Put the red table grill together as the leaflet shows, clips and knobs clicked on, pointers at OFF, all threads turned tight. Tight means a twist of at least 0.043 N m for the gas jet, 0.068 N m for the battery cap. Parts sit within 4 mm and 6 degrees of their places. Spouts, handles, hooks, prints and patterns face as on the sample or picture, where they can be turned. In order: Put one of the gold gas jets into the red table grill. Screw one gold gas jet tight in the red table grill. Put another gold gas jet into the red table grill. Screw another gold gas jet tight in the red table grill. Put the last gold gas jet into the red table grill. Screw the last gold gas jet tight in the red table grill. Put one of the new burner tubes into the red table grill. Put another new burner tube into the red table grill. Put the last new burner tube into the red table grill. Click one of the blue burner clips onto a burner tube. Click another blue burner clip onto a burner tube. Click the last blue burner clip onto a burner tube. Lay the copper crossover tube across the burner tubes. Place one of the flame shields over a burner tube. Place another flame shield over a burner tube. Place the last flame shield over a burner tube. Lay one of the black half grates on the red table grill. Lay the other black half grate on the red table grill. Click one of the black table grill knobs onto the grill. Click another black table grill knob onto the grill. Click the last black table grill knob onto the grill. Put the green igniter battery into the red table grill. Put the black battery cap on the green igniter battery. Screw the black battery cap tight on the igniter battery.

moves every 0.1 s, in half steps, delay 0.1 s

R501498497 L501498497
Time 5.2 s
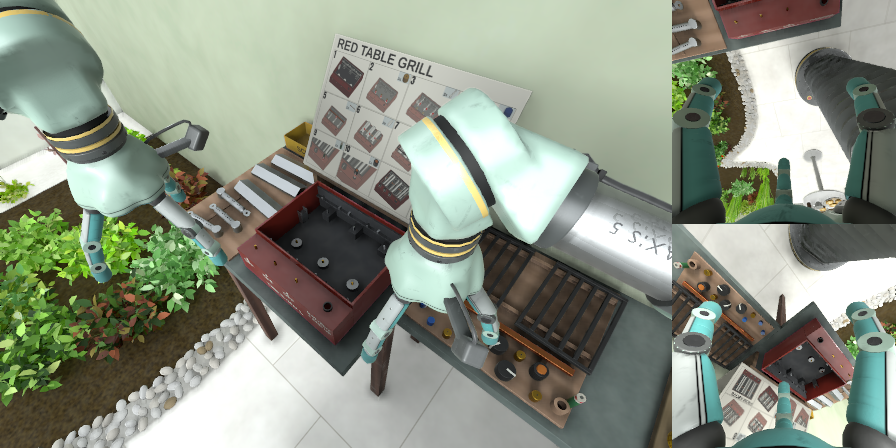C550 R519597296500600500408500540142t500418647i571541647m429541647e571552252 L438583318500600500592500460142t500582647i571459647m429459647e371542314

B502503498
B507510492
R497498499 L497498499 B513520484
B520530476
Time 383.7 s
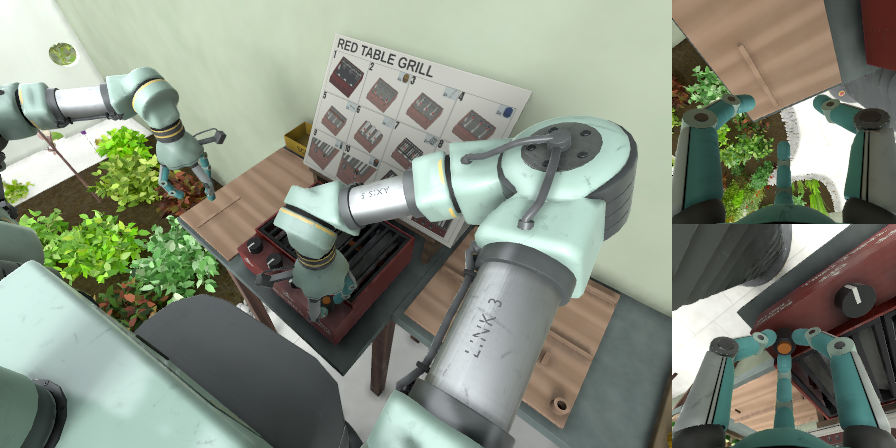C550 R486642324500600499546500589022t500482646i517509646m483510645e546555303 L409633397500600500578500437074t500545647i539478646m461477646e347565364

R501496496502626499500t500510496i486494493m512491494
R501496496502626499500t500512495i484493492m514491493
R501496496502626499500t500513493i482492490m516490491e515542499
R501496496500628500500
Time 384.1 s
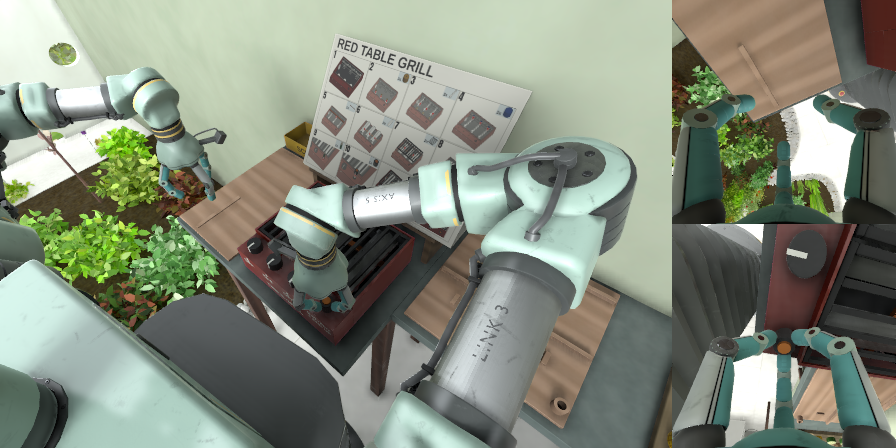C550 R486642324500600500595500531021t500482646i516509646m484510645e549560303 L409633397500600500578500437074t500545647i539478646m461477646e347565364

R501496496500628500500t500513494
R501496496500626500500
R501496496500626500500
R501496496500626500500
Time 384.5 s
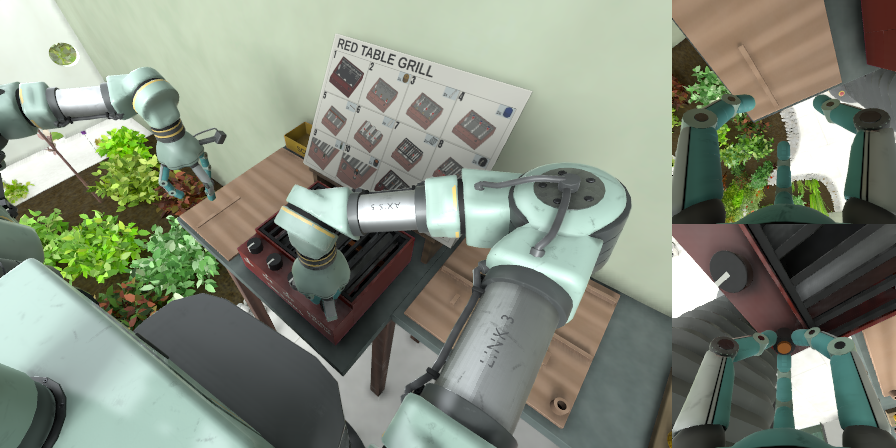C550 R486642324500600500589500455021t500482646i516509646m484510645e551568302 L409633397500600500578500437074t500545647i539478646m461477646e347565364

R501496496500626500500
R501496496500626500500
R501496496500626500500
R499496496499626498500
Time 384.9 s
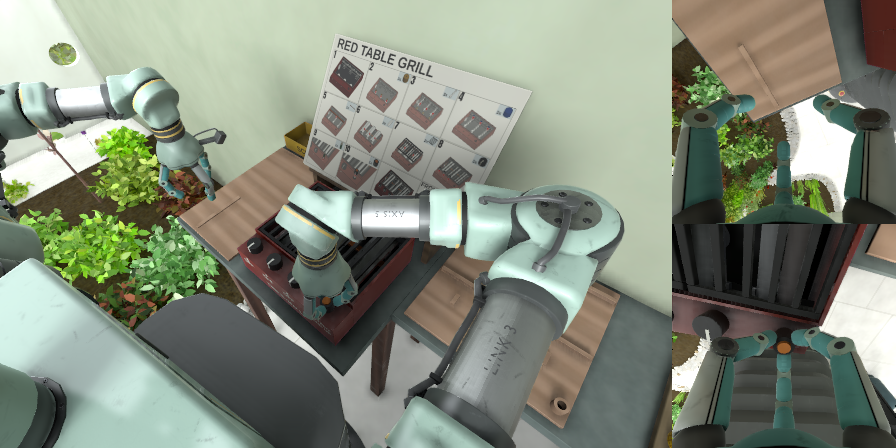C550 R486642324500600500532500405021t500482646i516509646m484509645e552575302 L409633397500600500578500437074t500545647i539478646m461477646e347565364

R499496496499626498500
R499496496500626500500
R499496496500626500500
R499496496500626500500
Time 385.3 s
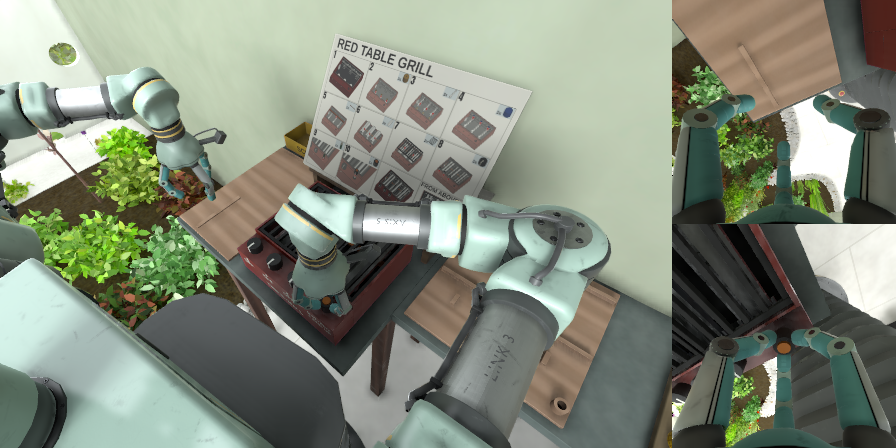C550 R486642324500600500456500410021t500482646i516509646m484509645e552582301 L409633397500600500578500437074t500545647i539478646m461477646e347565364

R499496496500626500500
R499496496500626500500
R499494496500626500500
R499494496500626500500
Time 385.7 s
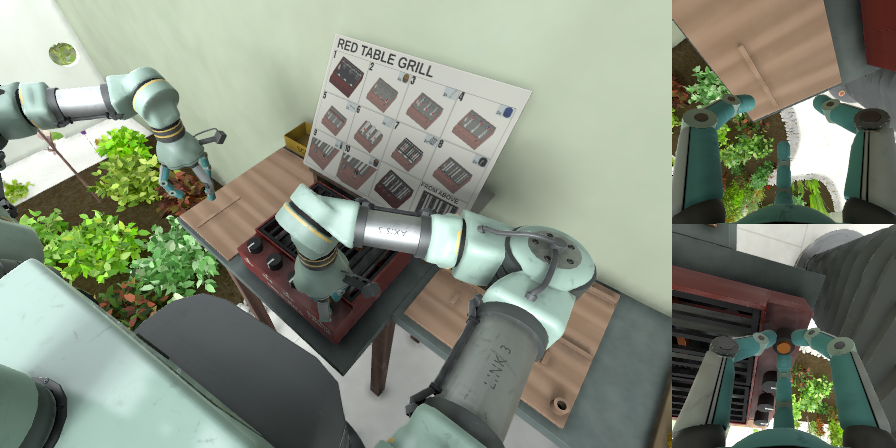C550 R486642324500600500406500467021t500482646i516509646m484509645e552590301 L409633397500600500578500437074t500545647i539478646m461477646e347565364

R499496496500626500500
R499496496500626500500
R499494496500620500500e487546498
R499494498500584500500
